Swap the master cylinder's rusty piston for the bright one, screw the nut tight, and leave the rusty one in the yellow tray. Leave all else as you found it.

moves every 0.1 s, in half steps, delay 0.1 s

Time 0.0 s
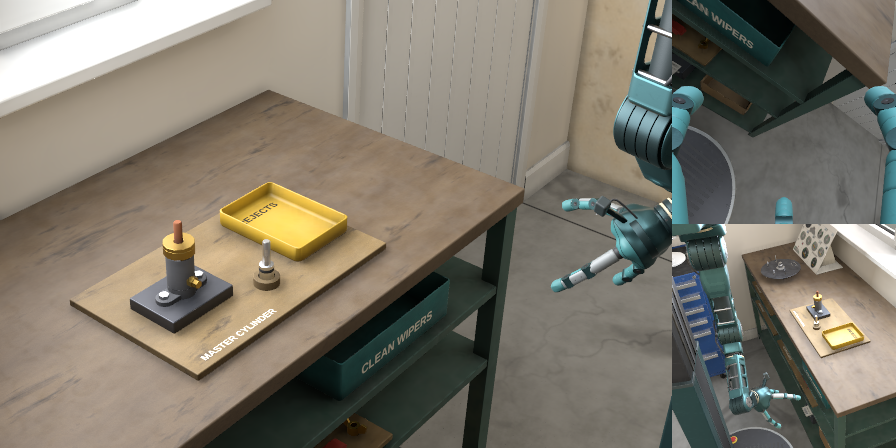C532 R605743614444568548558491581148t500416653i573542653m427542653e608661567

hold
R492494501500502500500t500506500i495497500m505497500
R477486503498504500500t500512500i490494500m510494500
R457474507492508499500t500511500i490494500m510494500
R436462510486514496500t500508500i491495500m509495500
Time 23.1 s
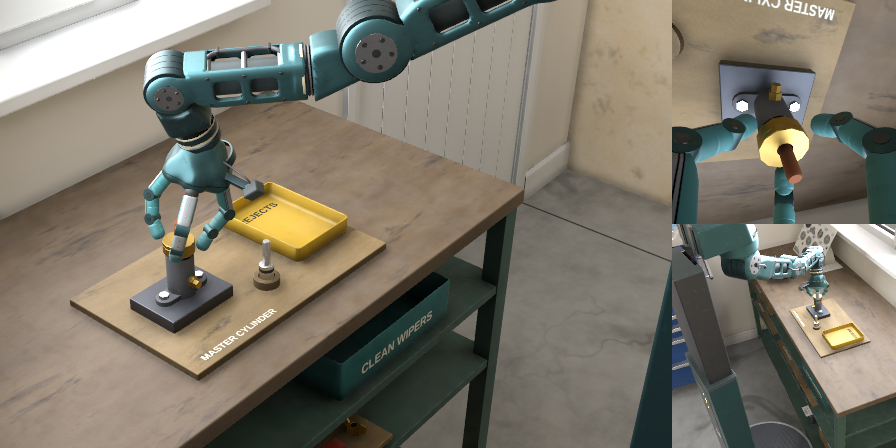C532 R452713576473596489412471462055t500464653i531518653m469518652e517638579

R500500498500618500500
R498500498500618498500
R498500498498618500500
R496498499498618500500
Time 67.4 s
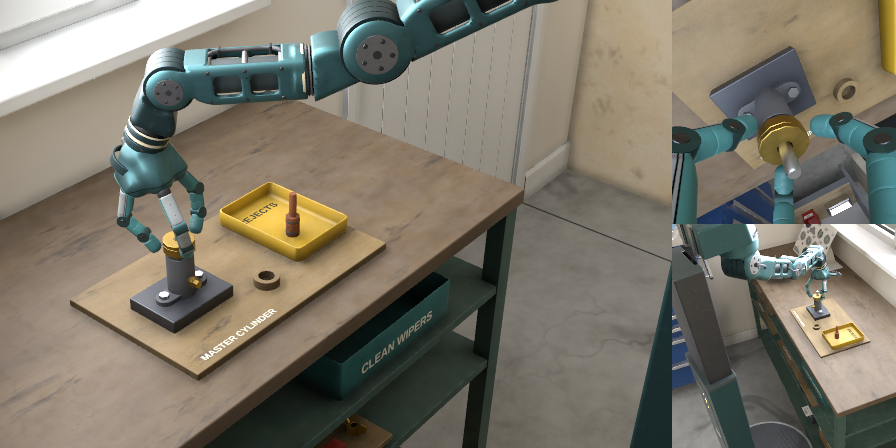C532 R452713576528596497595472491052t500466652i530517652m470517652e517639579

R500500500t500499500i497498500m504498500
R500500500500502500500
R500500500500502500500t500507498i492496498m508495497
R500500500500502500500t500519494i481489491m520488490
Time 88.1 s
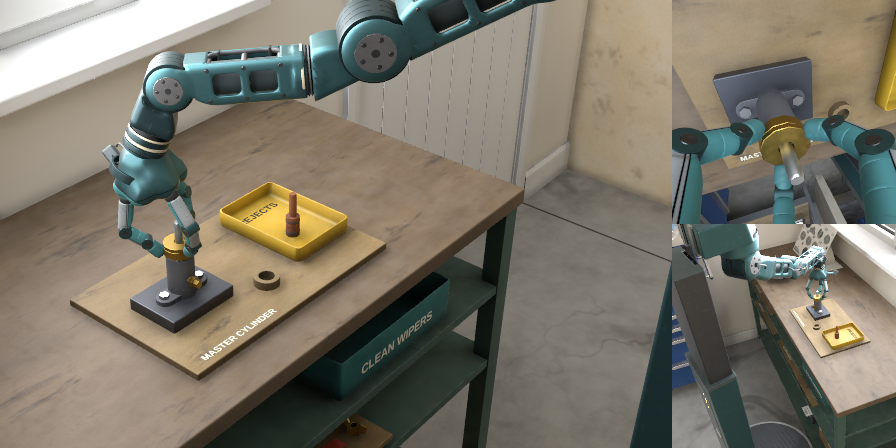C532 R452714576528596505594472521039t500472651i524514651m476514652e517638579

R504500502504502501500t500499500i501500500
R504500502t500499500i501500500m499501500
R502498502502500500500t500499500i501500499m498501500
R500488502500498498500t500495500i505503499m494504500
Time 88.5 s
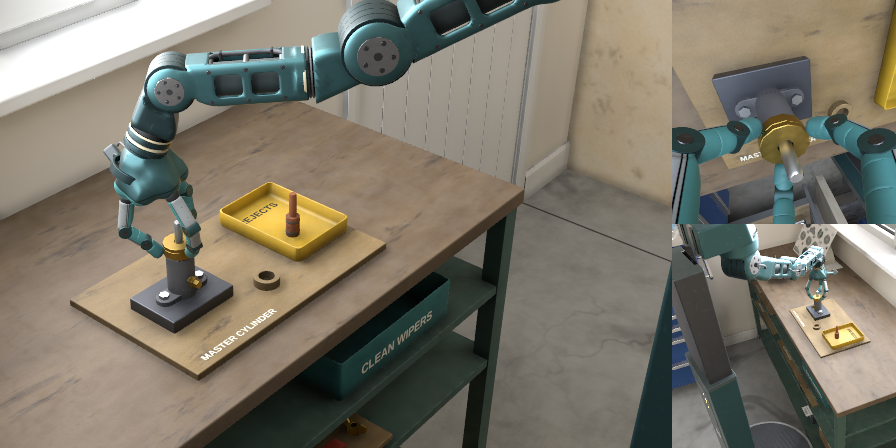C532 R452714576527596505594472520045t500469651i527516652m475515652e517639579

R500474502500496500500t500486500i511507499m489507500
R500452502502494500500t500480500i515509500m485509500
R502438500502492502500t500483501i514508501m485509501
R506438501497492510500t500491501
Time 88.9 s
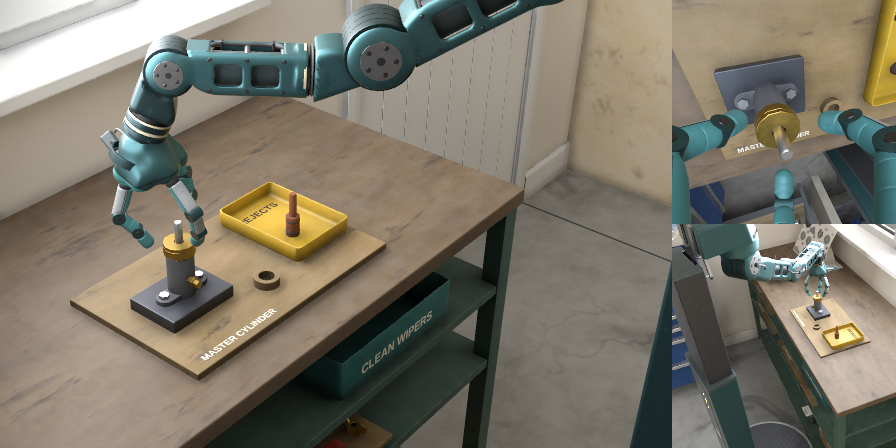C532 R452704576526596507593473524080t500449652i541524652m460523652e519642579

R516450502494494517500
R520454503493496523500i502501500
R524456503493496525500
R532458504490494533500
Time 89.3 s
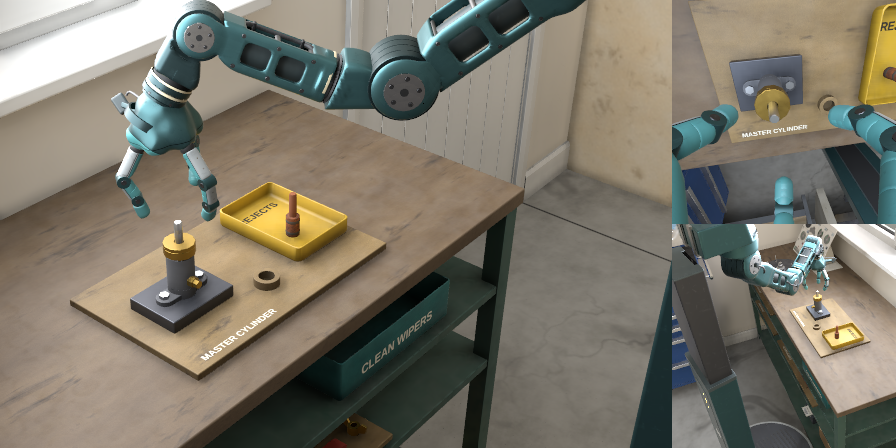C532 R455695576512599503595487528089t500446652i545526652m455526653e526652580

R540462503487492541500
R552466505484490548500
R562468506481490552500
R566474504482492548500
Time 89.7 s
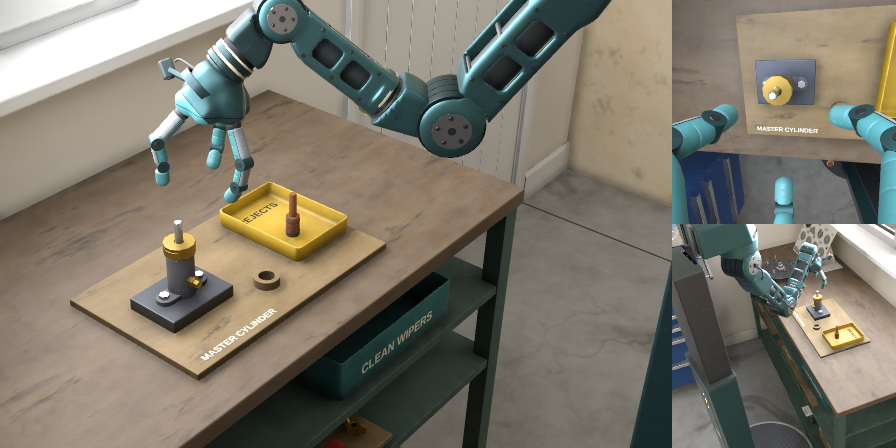C532 R465686577475596490590527534089t500446652i546526652m454526653e550671585

R564482504485494538500
R552490503491496525500
R536496503495498511500
R520500501
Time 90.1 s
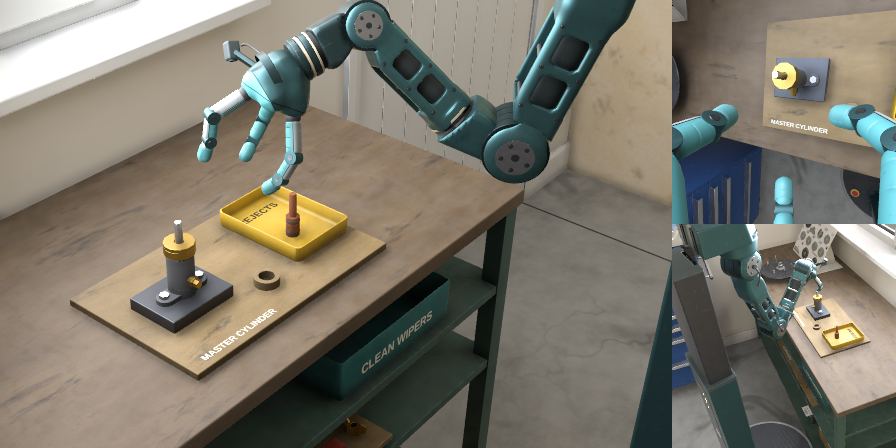C532 R475683577457588482582547534089t500446652i546526652m454526653e566678586

hold
hold
hold
hold
hold
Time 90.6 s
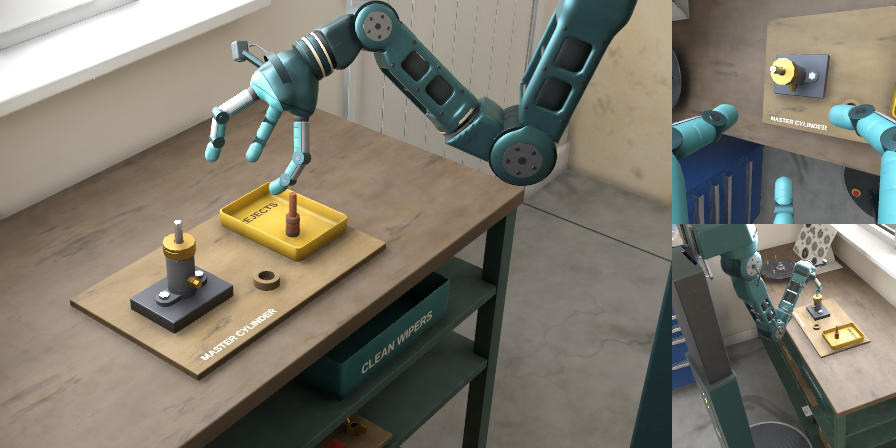C532 R477683577457588482582547534089t500446652i546526652m454526653e569679586

hold
R500502500
hold
hold
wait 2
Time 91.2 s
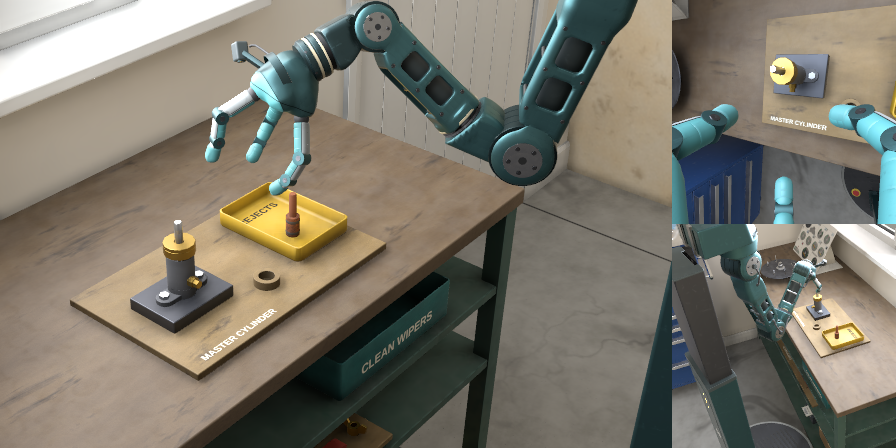C532 R477683577457588482582547534089t500446652i546526652m454526653e569679586

hold
hold
hold
hold
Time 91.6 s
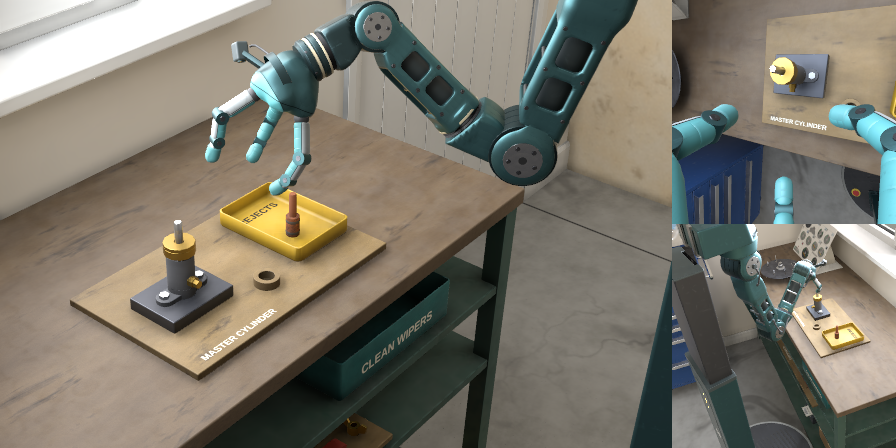C532 R477683577457588482582547534089t500446652i546526652m454526653e569679586

hold
hold
hold
hold
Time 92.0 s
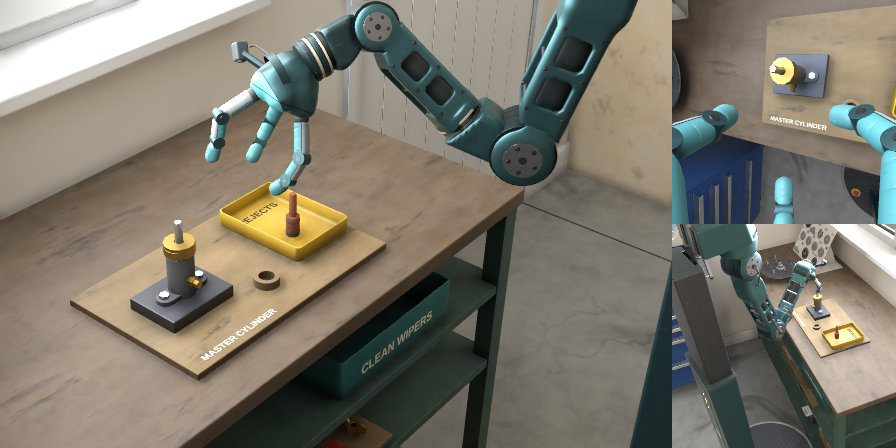C532 R477683577457588482582547534089t500446652i546526652m454526653e569679586

done
